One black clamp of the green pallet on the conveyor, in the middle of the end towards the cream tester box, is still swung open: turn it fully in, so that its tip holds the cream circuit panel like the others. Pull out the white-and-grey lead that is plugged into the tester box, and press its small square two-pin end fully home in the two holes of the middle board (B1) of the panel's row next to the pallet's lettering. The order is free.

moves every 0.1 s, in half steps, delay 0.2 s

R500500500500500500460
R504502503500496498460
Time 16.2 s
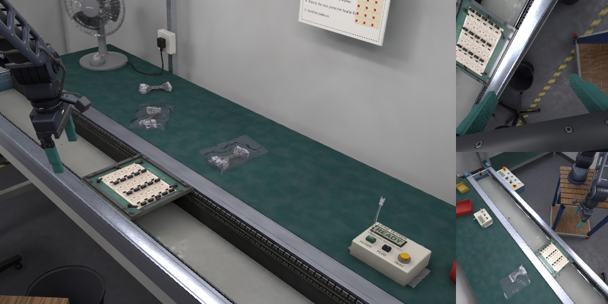C529 R409650514511599511499511401110e392514410

R509504506503490494460
R518510514506482491460
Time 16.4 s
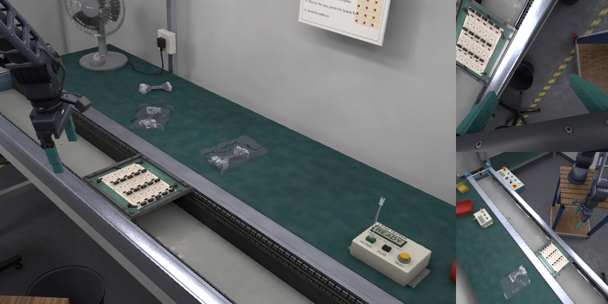C529 R409650514512599511500511401109e392514410

R529516520511472486460
R538522525514464482460
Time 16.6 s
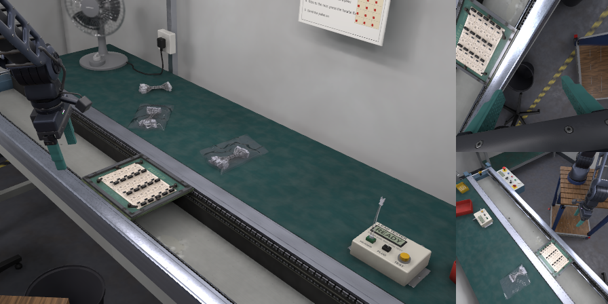C529 R410650515513598513503512401070e392514410

R543526529514458478500
R547528531515454476500
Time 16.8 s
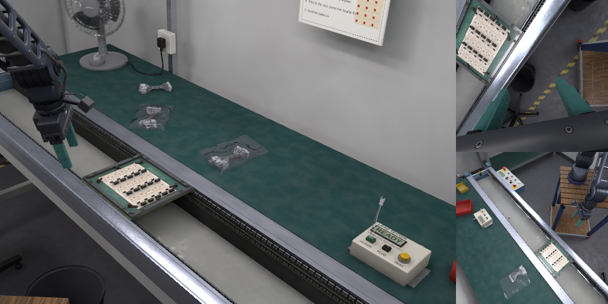C529 R413652517516597517512515402053e393515411

R547528533517452477500
R547528533517452477500
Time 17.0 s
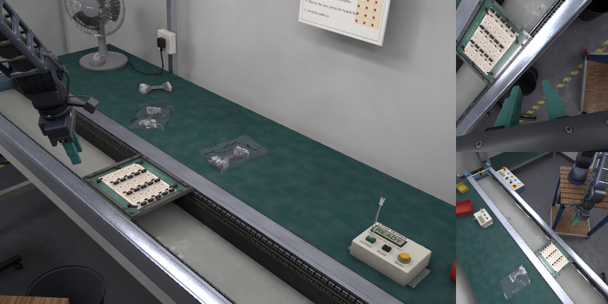C529 R416654519519596522524517404030e393515412

R547528533517452477500
R545528533517452475500
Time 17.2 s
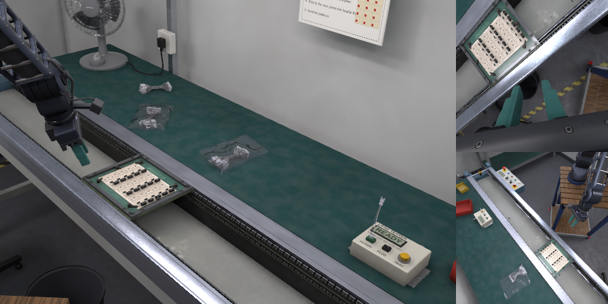C529 R420656521521593529537519409030e394516414

R545528533517452475500
R545528531517452475500
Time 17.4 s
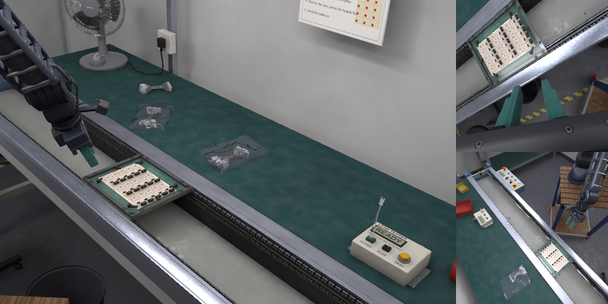C529 R423658524523591535549520415030e395517415

R545528531517454477500
R545528531517452477500
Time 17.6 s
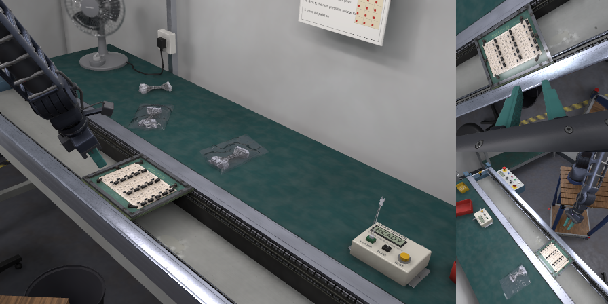C529 R427660526524587542560520423030e394518418

R545528531517452477500
R545528529517452477500e433534565
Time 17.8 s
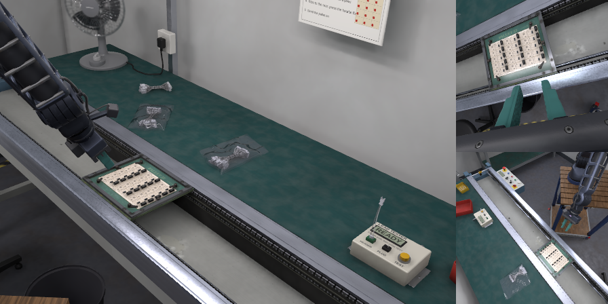C529 R430662529524584549570520432030e392520421

R545526529517454477500e432540571
R545526529517454477500e446546571
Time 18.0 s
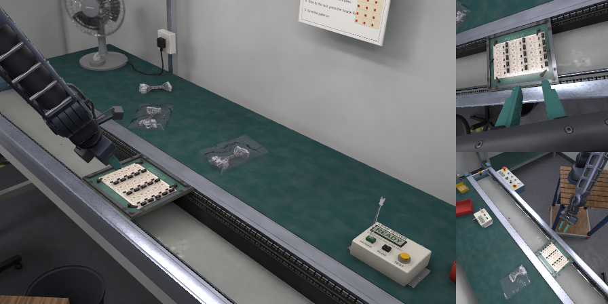C529 R433665531522581555579518442030e388522425

R545528531517452477500e464548573
R545530531515452476500e487550569
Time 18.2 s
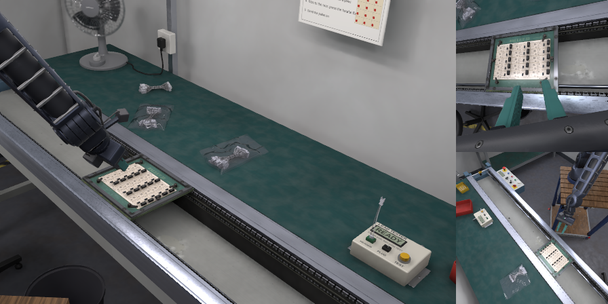C529 R437667533520577561587515452030e383525430

R543532530512450478500e510550565
R540536528508450481500e530548558
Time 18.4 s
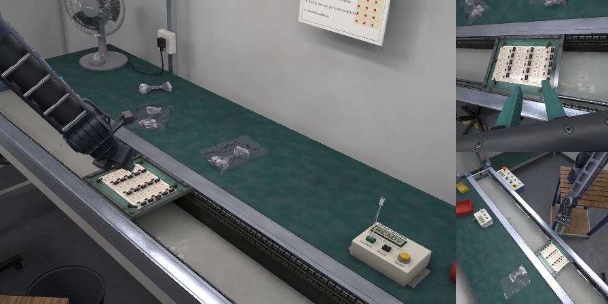C529 R440669536516573566593511464030e382529435

R540538528505450485500
R534540527500450488500
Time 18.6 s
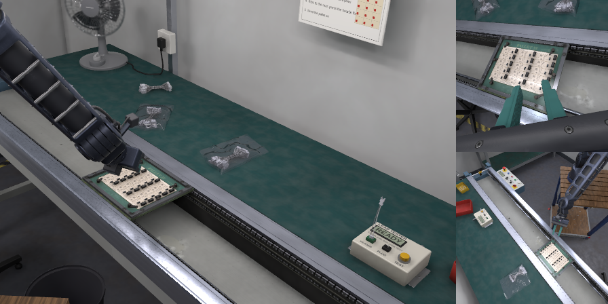C529 R443672538512571570597507477030e383532440

R532540524498450489500
R528540524494452491500
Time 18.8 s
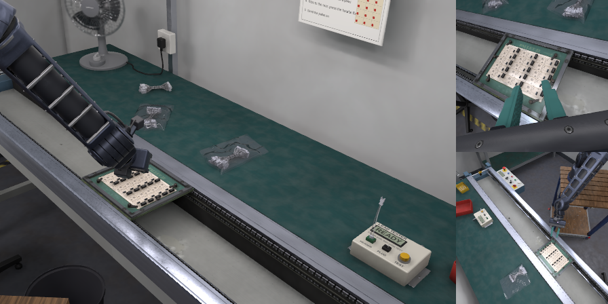C529 R446674540505570571599503490030e387536444

R527542521491452492500
R525544519489454492500
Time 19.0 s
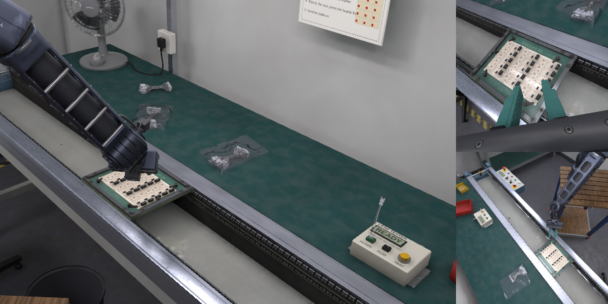C529 R448677542498571571600500502030e391539447

R523542519487454493500
R519542518485456495500
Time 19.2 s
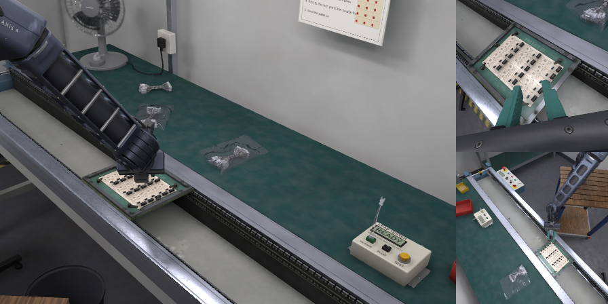C529 R450681544491573568599498514030e395542450

R517542517485456495500e526554544
R517542517485458495500
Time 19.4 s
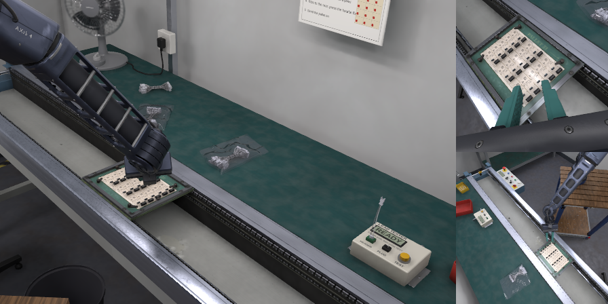C529 R452684545485575564597497526030e398546453

R517542515485458495500
R517542515485458495500
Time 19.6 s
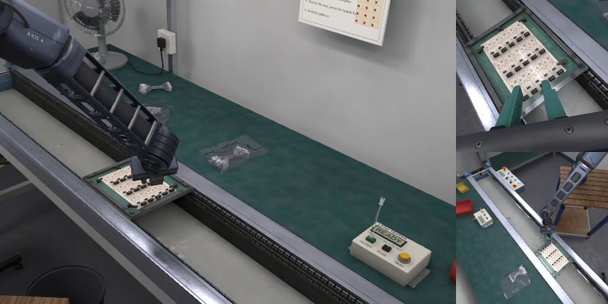C529 R453687546479578559593498537030e400550456

R517542515485458495500
R515540515487458493500
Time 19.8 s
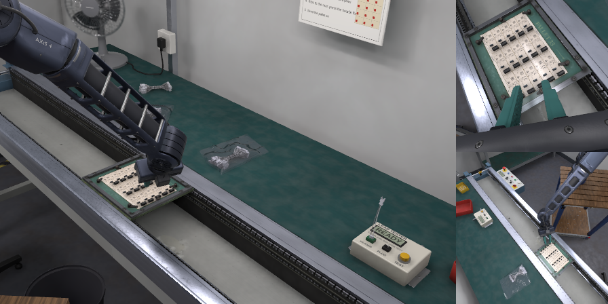C529 R454690548474581553588498547030e402554459

R515538515489462494500
R512532510491468496500
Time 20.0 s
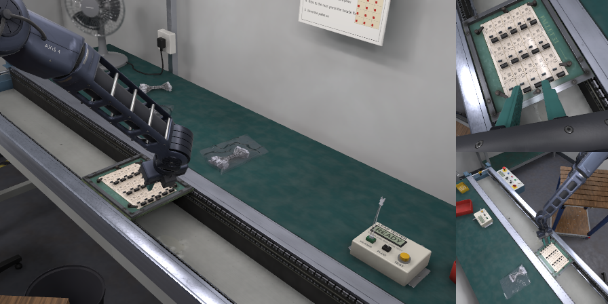C529 R455693549469583547583499556030e403559463

R511524508493474497500
R507514505
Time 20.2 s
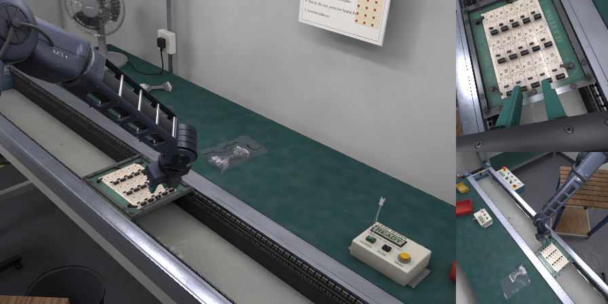C529 R456696550467585542577499564030e405563465

R504508503
R502504502498496500500
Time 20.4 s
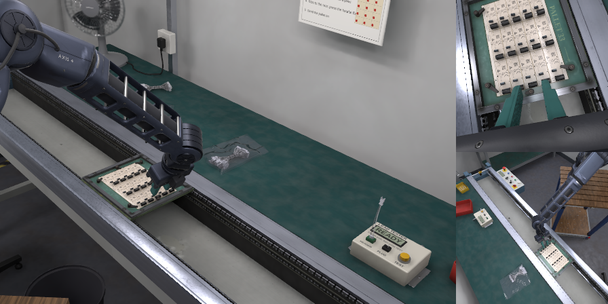C529 R457697550465585538573500568030e406565466

hold
hold
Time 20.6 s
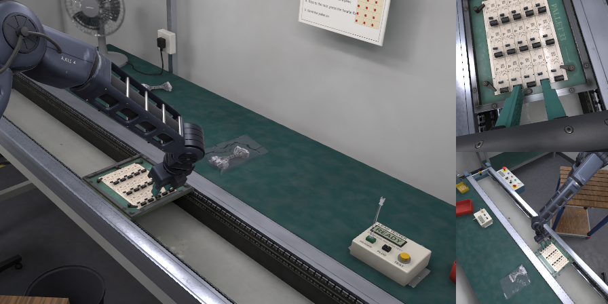C529 R457698550465586537572500569030e406566467

hold
R498500500
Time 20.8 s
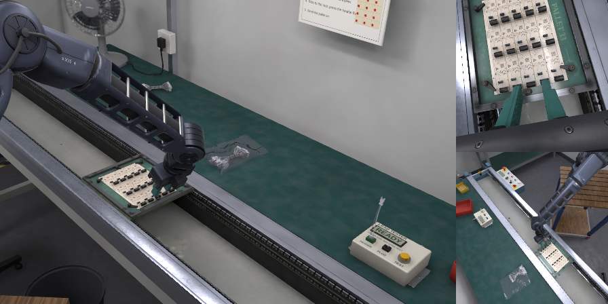C529 R457698551464586537572500569030e406566467

R496510499
R494520499
R494524499
R496522499
